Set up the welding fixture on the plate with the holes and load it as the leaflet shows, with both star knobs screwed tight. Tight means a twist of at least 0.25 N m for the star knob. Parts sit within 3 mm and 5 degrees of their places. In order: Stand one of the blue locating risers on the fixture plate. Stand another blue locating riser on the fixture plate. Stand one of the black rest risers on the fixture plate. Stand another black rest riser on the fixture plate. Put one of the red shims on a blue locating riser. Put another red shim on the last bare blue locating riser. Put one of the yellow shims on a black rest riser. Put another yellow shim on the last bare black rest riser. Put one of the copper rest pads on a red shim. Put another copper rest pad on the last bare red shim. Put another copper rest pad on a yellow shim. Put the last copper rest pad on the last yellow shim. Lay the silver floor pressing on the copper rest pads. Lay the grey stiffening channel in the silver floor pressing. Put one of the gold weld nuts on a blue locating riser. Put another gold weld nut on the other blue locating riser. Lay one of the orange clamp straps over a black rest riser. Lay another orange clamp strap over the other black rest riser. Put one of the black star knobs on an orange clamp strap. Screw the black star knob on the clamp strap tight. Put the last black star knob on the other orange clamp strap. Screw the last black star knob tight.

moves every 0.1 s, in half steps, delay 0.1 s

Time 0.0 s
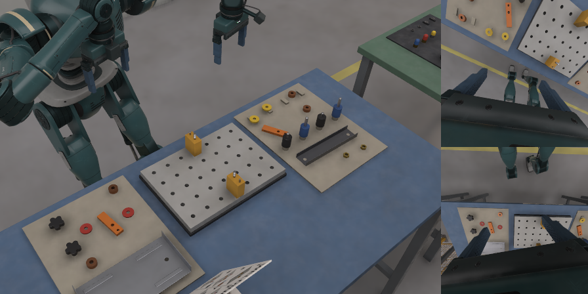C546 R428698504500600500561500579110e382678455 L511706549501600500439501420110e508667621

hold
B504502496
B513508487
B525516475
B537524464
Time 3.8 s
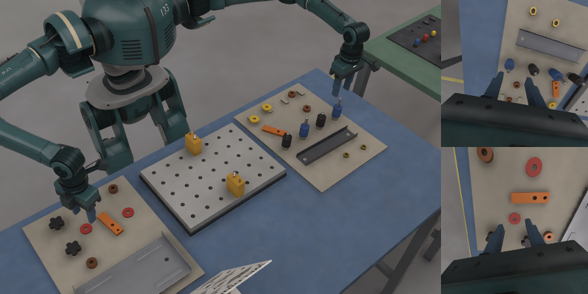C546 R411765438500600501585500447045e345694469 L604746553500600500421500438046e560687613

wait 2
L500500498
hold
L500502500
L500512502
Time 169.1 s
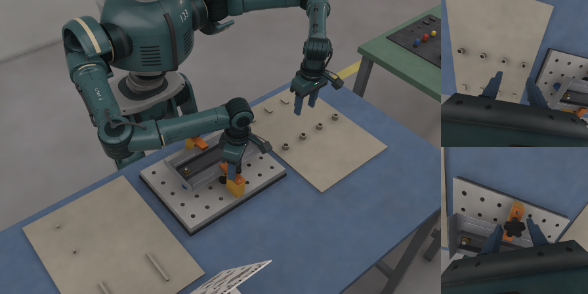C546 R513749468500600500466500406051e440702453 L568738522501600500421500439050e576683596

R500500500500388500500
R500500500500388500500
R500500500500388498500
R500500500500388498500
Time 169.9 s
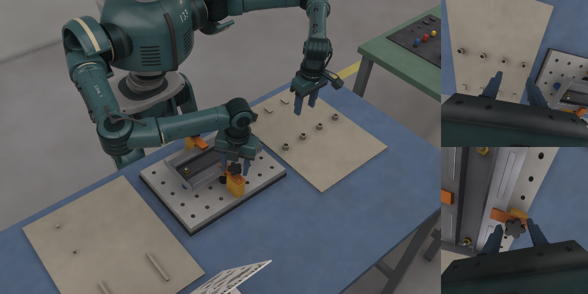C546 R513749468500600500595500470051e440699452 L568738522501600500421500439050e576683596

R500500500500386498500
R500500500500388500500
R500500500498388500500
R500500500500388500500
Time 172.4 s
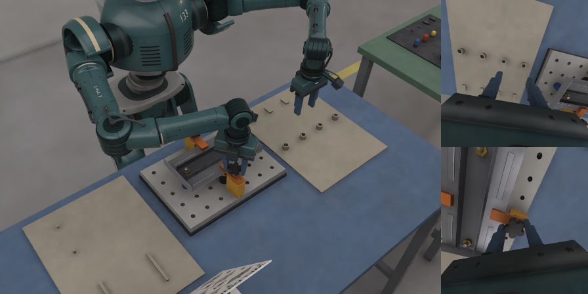C546 R513750468501600501595500468039e440699452 L568738522501600500421500439050e576683596

R500500500502612502500
R500500500502612502500
R500500500502612502500
R500500500504612502500
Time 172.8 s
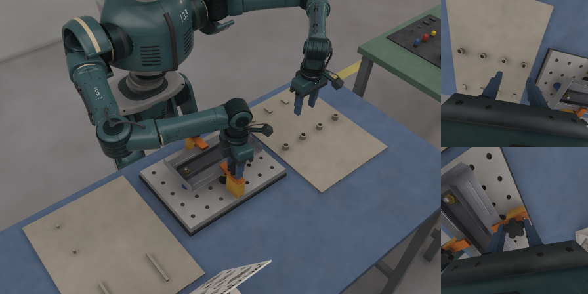C546 R513750468501600500534500406039e440701453 L568738522501600500421500439050e576683596

R500500500504612502500
R500500500504612502500
R500500500504612502500
R500500500504612500500
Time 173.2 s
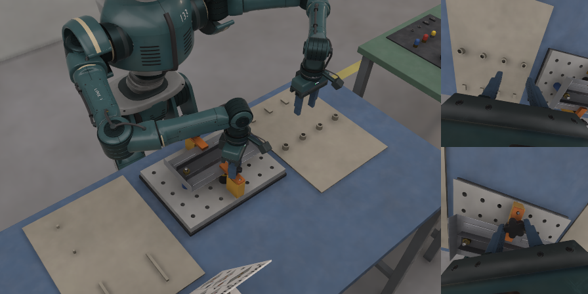C546 R513750468501600500465500406039e440703453 L568738522501600500421500439050e576683596

R500500500502612500500
R500500500502612500500
R500500500502612500500
R500500500502612500500
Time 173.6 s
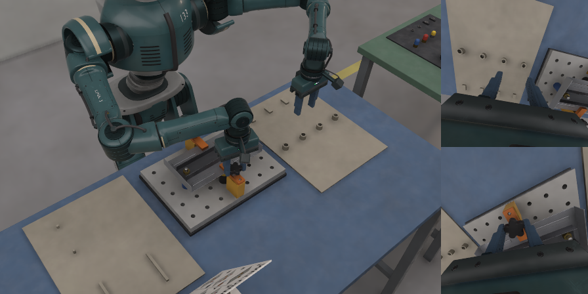C546 R513750468500600500405500469039e440705453 L568738522501600500421500439050e576683596

R500500500502612500500
R500500500502612500500
R500500500502612500500
R500500500502608500500
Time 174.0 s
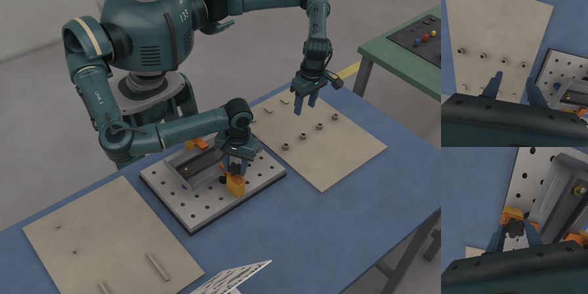C546 R513750468501600500412501547039e440707454 L568738522501600500421500439050e576683596

R500500500502580500500
R500500500500546500515
R500500500500520500512
hold
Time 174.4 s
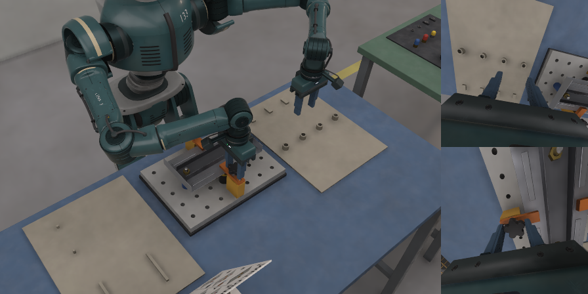C546 R513750468501600500443501582042e440709455 L568738522501600500421500439050e576683596

hold
R500500502502492500500
R500500500500456500500
R500500500500416500500
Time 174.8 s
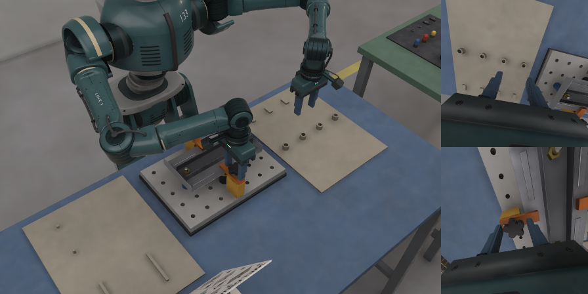C546 R513750468501600500444500583051e440709455 L568738522501600500421500439050e576683596

R500500500500394500500
R500500500500390500500
R500500500500390498500
R500500500498390498500
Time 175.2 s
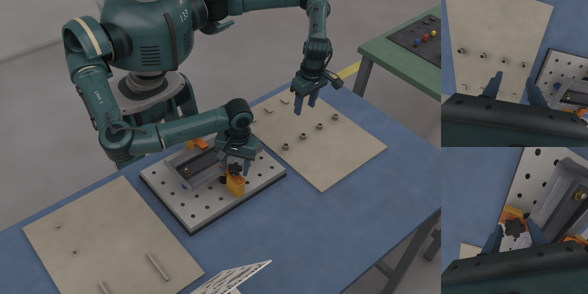C546 R513750469500600501402500520051e440707454 L568738522501600500421500439050e576683596

R500500500498390498500
R500500500500390498500
R500500500500390500500
R500498500498390500500
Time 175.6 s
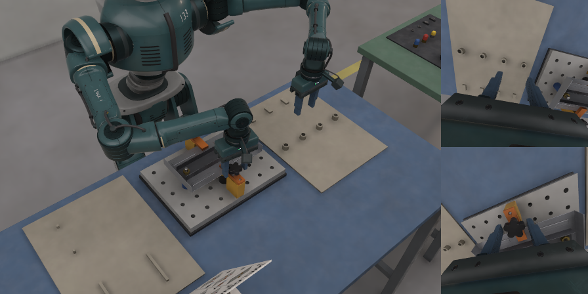C546 R513750468501600501417501445051e440704453 L568738522501600500421500439050e576683596

R500498500500388498500
R500500500500388498500
R500500500500390498500
R500500500500390498500
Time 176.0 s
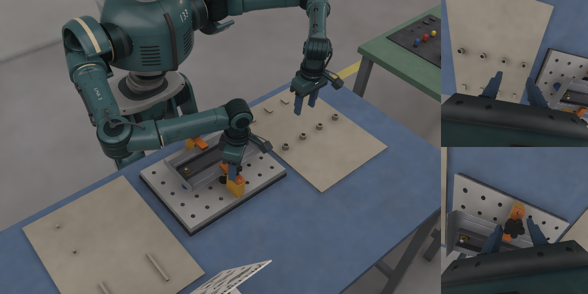C546 R513750468501600501481501402051e440702453 L568738522501600500421501439050e576683596

R500500500500390500500
R500500500498390500500
R500500500498390498500
R500500500500390498500
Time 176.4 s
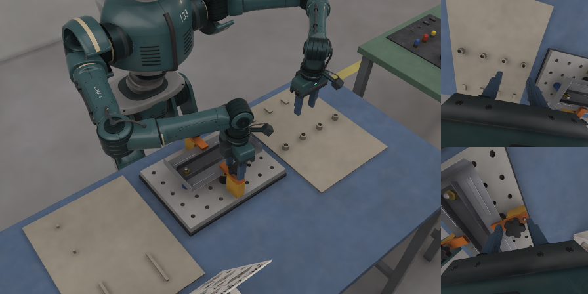C546 R513750469500600501556501417051e440700453 L568738522501600500421500439050e576683596

R498500500500390500500
R500500500500390500500
R500500500500390498500
R500500500500390498500
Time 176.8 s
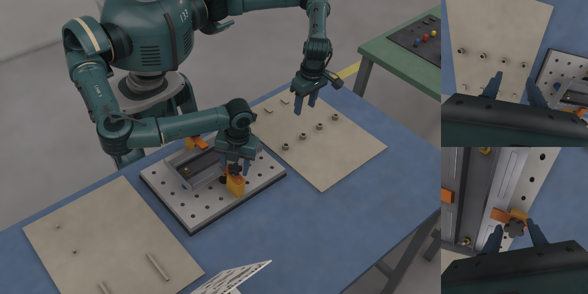C546 R513750468500600501598500482051e440699452 L568738522501600500421500439050e576683596

R500500500500390498500
R500500500498390500500
R500500500498390500500
R500500500500396500460
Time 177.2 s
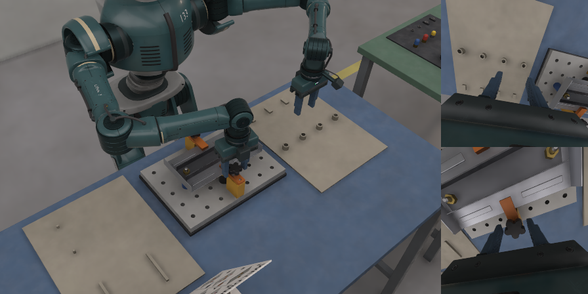C546 R513750468500600500582500557051e440698452 L568738522501600500421500439050e576683596

R500500500500426500460
R500500500500462500460
R500500500500486500460
hold
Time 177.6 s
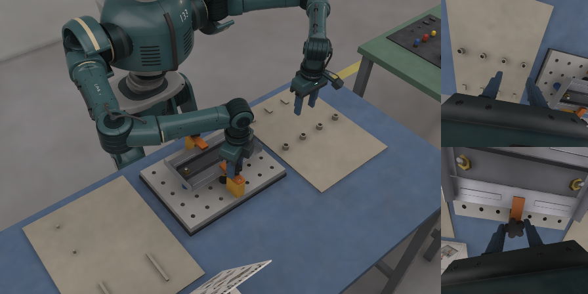C546 R513750468500600500549500587039e440697452 L568738522501600500421500439050e576683596

hold
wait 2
R500500500500544500500
R500500500500588500500
R500500500500608500500
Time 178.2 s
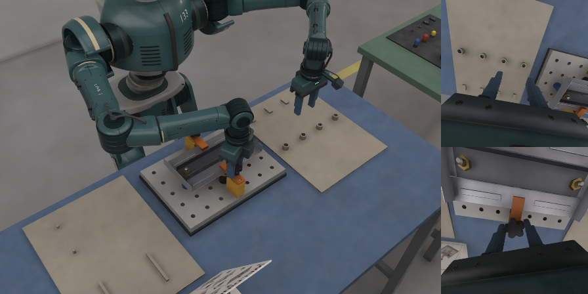C546 R513750468500600500558500582039e440697452 L568738522501600500421500439050e576683596

R500500500500608500500
R500500500500610500500
R500500500500610502500
R500500500500610502500e500514502
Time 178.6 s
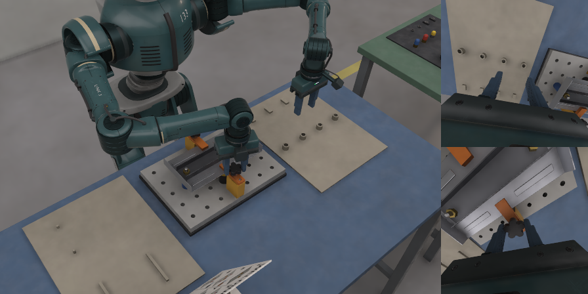C546 R513750468500600500596500528039e440698452 L568738522501600500421500439050e576683596

R500500500500610502500
R500500500500610502500
R498500500500608502500
R498500500502608502500
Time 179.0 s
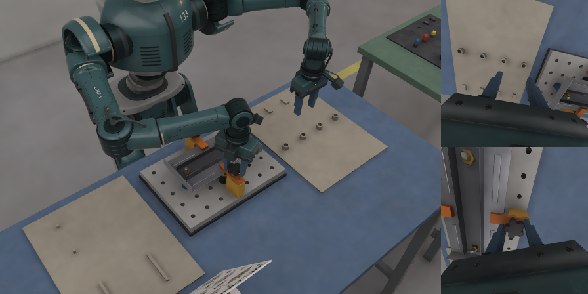C546 R513750468500600500582500443039e440700453 L568738522501600500421501439050e576683596

R498500500502610502500
R498500500502610502500
R498500500502610502500
R498500500502610502500
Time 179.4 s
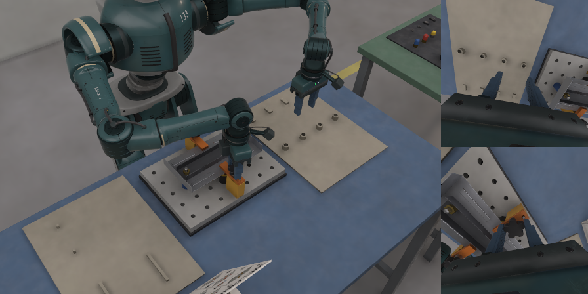C546 R513750468500600500519500402039e440702453 L568738522501600500421500438050e576683596

R498500500502610502500
R498500500502610502500
R500500500502610500500
R500500500502610500500
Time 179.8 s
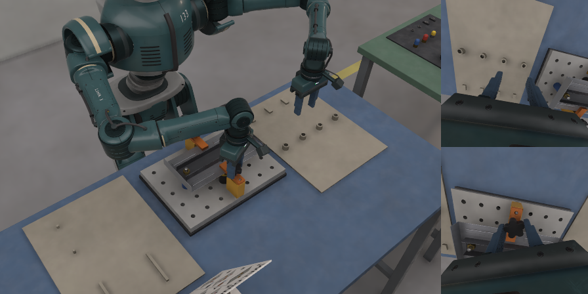C546 R513750468500600500444500417039e440703453 L568738522501600500421500439050e576683596

R500500500502610500500
R500500500502610500500
R500500500502610500500
R500500500502610500500
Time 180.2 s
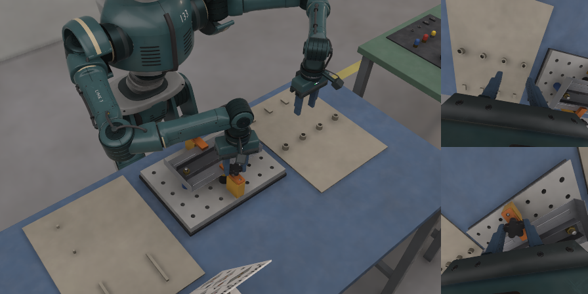C546 R513750468500600500404500472039e441705454 L568738522501600500421500439050e576683596

R500500500500610500500
R500500500500608500500
R500500500500604500500
R500500500500578502500
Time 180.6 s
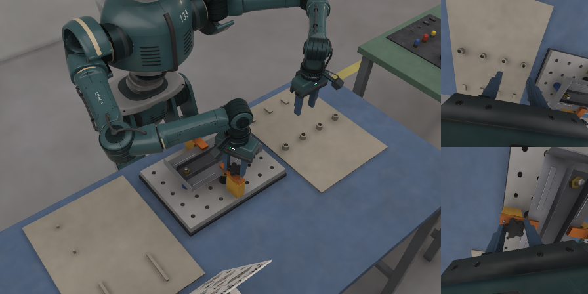C546 R513750468500600501412500548039e440708454 L568738522501600500421500439050e576683596

R500500500500546502514
R500500500500520500512
hold
hold
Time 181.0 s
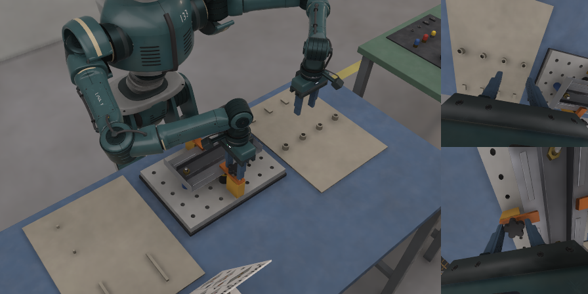C546 R513750468500600500445500583048e441709455 L568738522501600500421500439050e576683596

R500500500502492502500
R500500500500456500500
R500500500500418500500
R500500500500396500500
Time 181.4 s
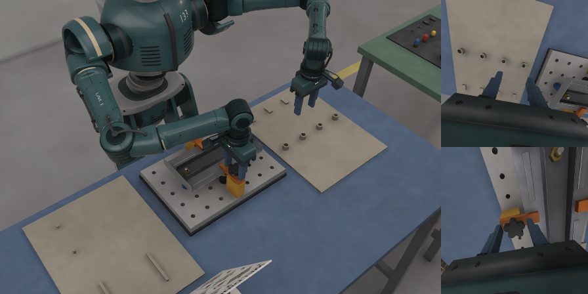C546 R513750468500600501441499581051e441708455 L568738522501600500421500439050e576683596

R500500500500392500500
R500500500500390498500
R498500500500390498500
R500500500500392498500
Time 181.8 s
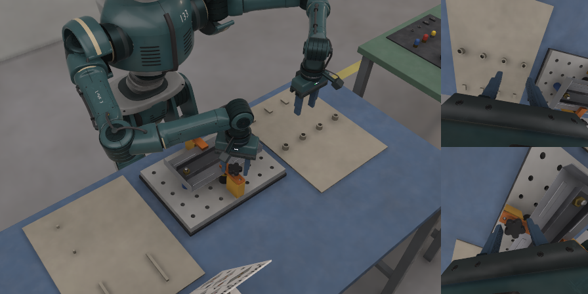C546 R513750468500600501401500511051e440706454 L568738522501600500421500439050e576683596

R500500500500392500500
R500500500500392500500
R500500502500390498500
R500500500500390498500
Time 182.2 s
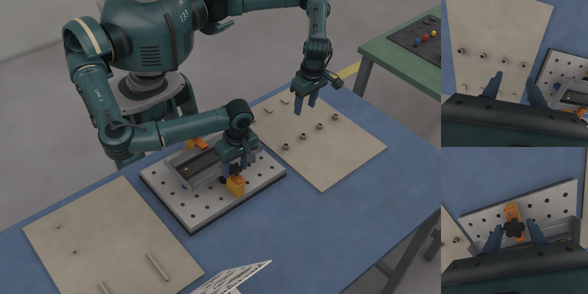C546 R513750468499600501421500438051e440703453 L568738522501600500421500439050e576683596

R500500500500392500500
R500500500500392500500
R500500500500390498500
R500500500500390498500
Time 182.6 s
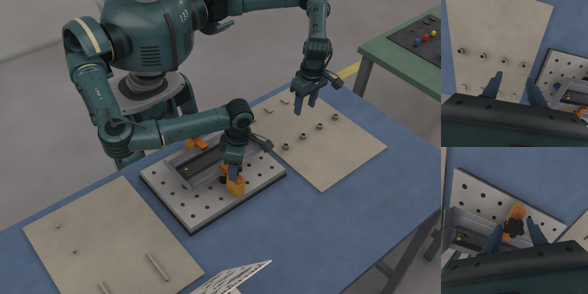C546 R513750468499600500487500401051e440702453 L568738522501600500421500439050e576683596

R500500500500392500500
R500500500500392500500
R500500500500392498500
R500500500500392498500
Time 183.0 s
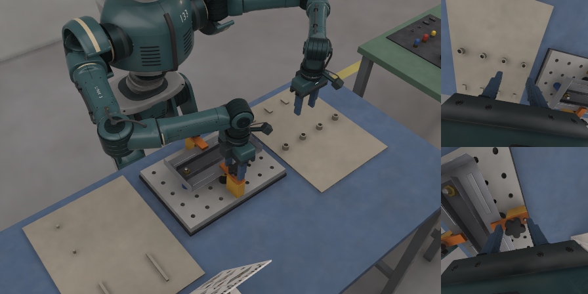C546 R513750468499600500553501415051e440700453 L568738522501600500421500439050e576683596

R500500500500392500500
R500500500500390500500
R500500500500390500500
R500500500500392500500
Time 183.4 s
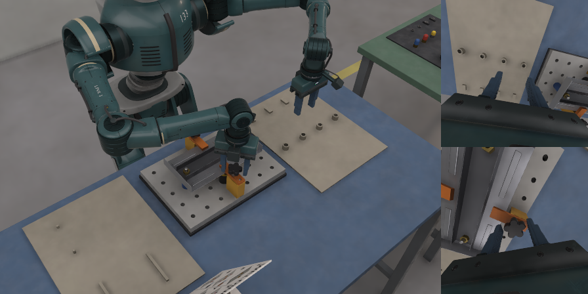C546 R513750469500600500599500486051e440699452 L568738522501600500421500439050e576683596

R500500500500392498500
R500500500500390498500
R500498498500396500460
R500498500500428500460
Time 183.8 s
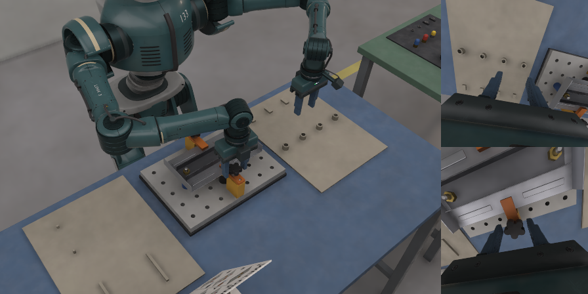C546 R513750468501600500580499560051e440698452 L568738522501600500421500439050e576683596

R500500500500464500460
R500502500500486500460
R500502500500496500490
R500502500500500500490
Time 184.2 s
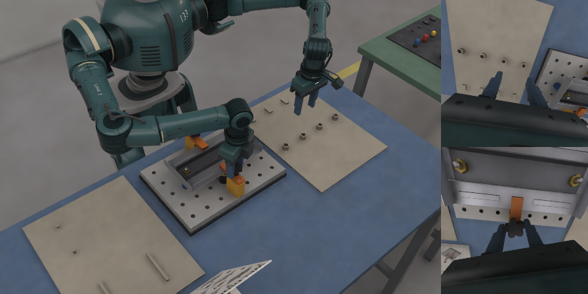C546 R513750468500600500555499584039e440697452 L568738522501600500421500439050e576683596

R500502500500500500490
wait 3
R500502500500544500500
R500502500500586502500
R500502500502608502500
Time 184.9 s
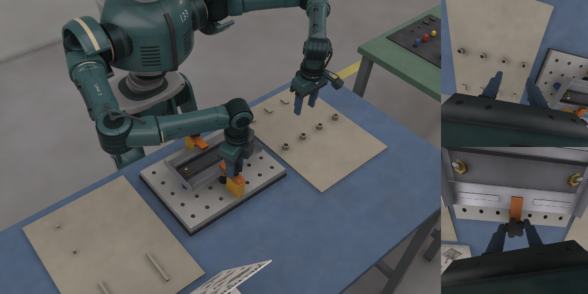C546 R513750468500600500562499578039e440697452 L568738522501600500421500439050e576683596

R500502500502610502500
R500502500500610500500
R500502500500608500500
R500502500502608502500
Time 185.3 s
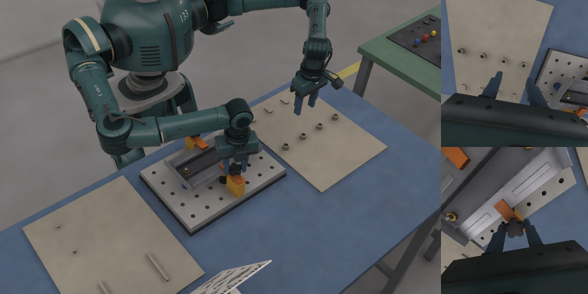C546 R513750468500600501597499522039e440698452 L568738522501600500421500439050e576683596

R500502500502610502500e500514502
R500502500502610502500
R500502500502608502500
R500502500502608502500
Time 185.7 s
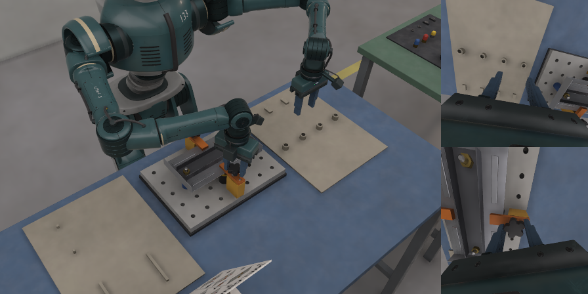C546 R513750468501600501580500440039e440700452 L568738522501600500421500439050e576683596

R498502500502608502500
R498502500502608502500
R500502500502608502500
R500502500504608500500
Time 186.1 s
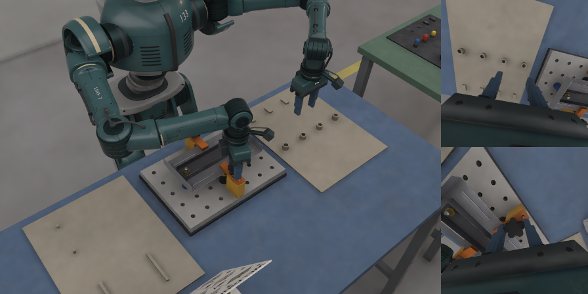C546 R513750468501600500515499401039e440701453 L568738522501600500421500438050e576683596

R500502500504608500500
R500502500504608500500
R500502500502610500500
R500502500502610500500
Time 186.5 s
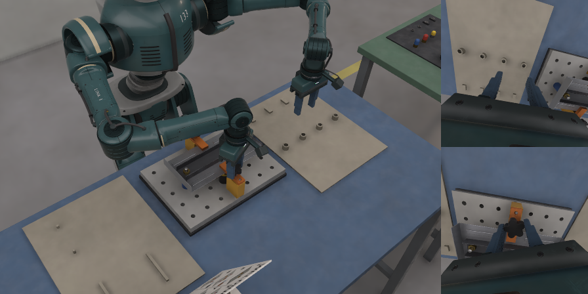C546 R513750468501600499442500418039e440703453 L568738522501600500421500439050e576683596

R500502500502608500500
R500502500502608500500
R500502500502608500500
R500502500502608500500
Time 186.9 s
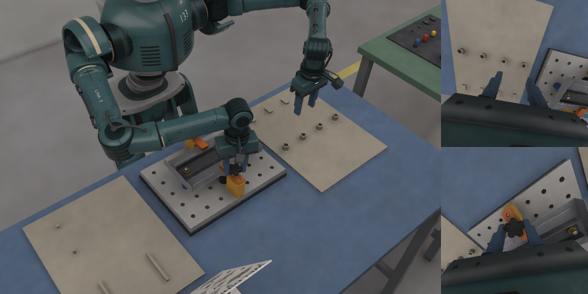C546 R513750468500600499404500473039e440705454 L568738522501600500421500439050e576683596

R500502500502608500500
R500502500502608500500
R500502500502604500500
R500502500502576500500
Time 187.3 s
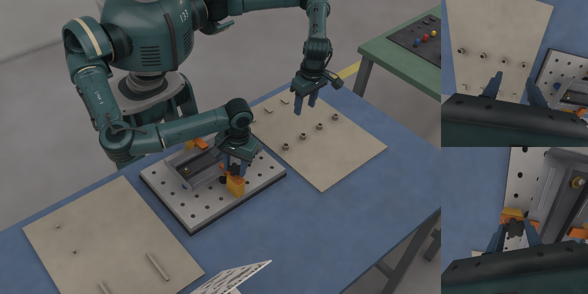C546 R513750468500600499417500556039e441707454 L568738522501600500421500439050e576683596

R500502500502546500515
R500502500502520500512
hold
hold
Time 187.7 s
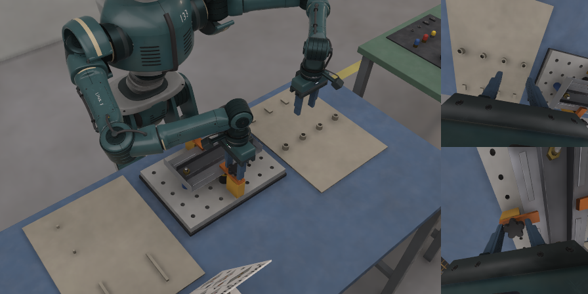C546 R513750468500600500445500583049e441709455 L568738522501600500421500439050e576683596

R500498500500492500500
R500498500498458500500
R500498500498418498500
R500500500500396498500
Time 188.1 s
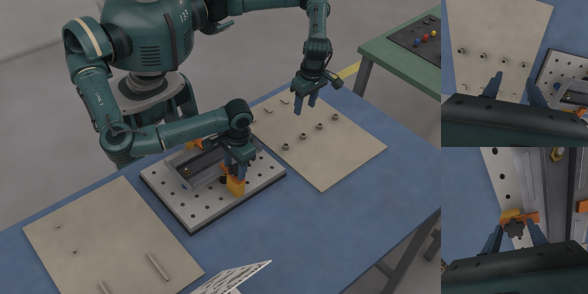C546 R513750468500600500436500577051e441708454 L568738522501600500421500439050e576683596

R500500500500392500500
R502500500500392500500
R502500500498392500500
R500500500500392498500
